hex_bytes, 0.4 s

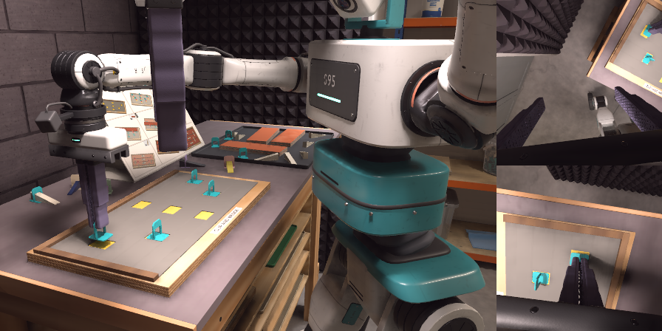R -268 306 640, 0 100 0, -93 0 36, 3. L -85 84 410, 0 100 0, -24 0 97, 128. Base. Camera 1277, 0 31 95, 100 1 0

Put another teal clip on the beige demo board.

7F780482F800800800FFF800800800800800800000800800800
